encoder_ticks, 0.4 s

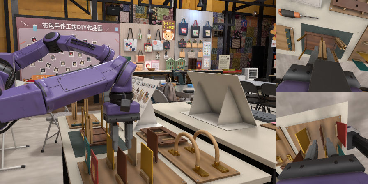R joints 152 102 38 110 -51 -128 -25, 397 -494 122, 0 0 -100, -99 11 0, 30. L joints 123 1 60 75 -23 -89 80, 510 -47 181, 1 0 -100, -11 -99 0, 27. Torso joints 683. Base. Camera 143 -1082 363, 46 88 -14, 89 -46 0
3782,3209,2477,3295,1464,587,1758,30,3446,2058,2733,2899,1781,1033,2955,27,683,0,0,2048

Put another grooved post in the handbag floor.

3782,3209,2476,3295,1464,587,1758,30,3386,2048,2697,2923,1702,1130,2940,0,683,0,0,2048
